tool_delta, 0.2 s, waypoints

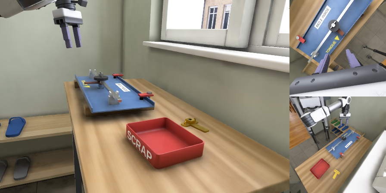R -266 54 816, 18 98 -6, -28 -1 -96, 52. Camera 213, 1 29 96, 100 -5 0

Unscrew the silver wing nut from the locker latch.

R556505509498490523500
